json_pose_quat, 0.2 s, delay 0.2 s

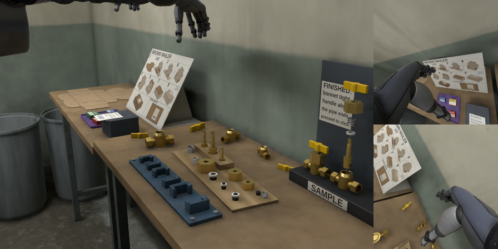R 472 -400 340, 3 -4 -100, 100 1 3, 96, tips 15 -12 123, 21 106 124, 4 106 125, -13 107 122, -28 104 102. L 581 -94 426, 0 0 -100, -100 0 0, 96, tips 15 12 123, 21 -106 124, 4 -106 125, -13 -107 122, -28 -104 102. Base. Camera -624 -1000 448, 83 47 -30, 48 -88 -3
{"right": {"position": [0.472, -0.400, 0.340], "rotation": [0.026, 0.703, 0.710, -0.003], "gripper": 0.096, "thumb": [0.015, -0.012, 0.123], "index": [0.021, 0.106, 0.124], "middle": [0.004, 0.106, 0.125], "ring": [-0.013, 0.107, 0.122], "little": [-0.028, 0.104, 0.102]}, "left": {"position": [0.581, -0.094, 0.426], "rotation": [0.000, 0.707, -0.707, 0.000], "gripper": 0.096, "thumb": [0.015, 0.012, 0.123], "index": [0.021, -0.106, 0.124], "middle": [0.004, -0.106, 0.125], "ring": [-0.013, -0.107, 0.122], "little": [-0.028, -0.104, 0.102]}, "base": [0.000, 0.000, 0.000]}

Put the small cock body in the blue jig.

{"right": {"position": [0.466, -0.451, 0.279], "rotation": [0.011, 0.790, 0.613, 0.008]}, "left": {"position": [0.580, -0.094, 0.428]}}
